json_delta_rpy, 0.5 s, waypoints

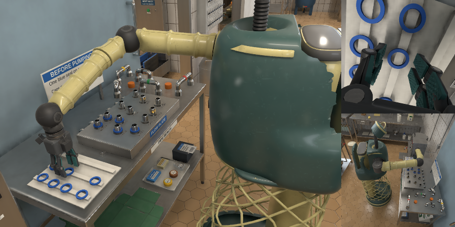R 705 250 39, -1 0 -100, -19 -98 0, 53. Base. Camera 51 925 750, 27 -81 -51, -96 -28 -6

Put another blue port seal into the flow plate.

{"arm": {"position": {"x": 0.2, "y": -0.2, "z": -12.5}}}
